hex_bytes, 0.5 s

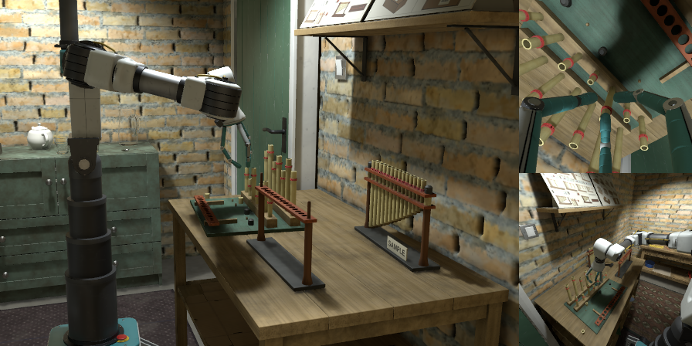R -47 358 1897, 26 96 7, -49 6 87, 26, tips 0 -20 200, 17 9 199, -17 10 199. Base. Camera 1333, 0 20 98, 100 -1 0

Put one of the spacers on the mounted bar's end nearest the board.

7A8B3AAE081C788516DA0800800800800800800800800800800800800
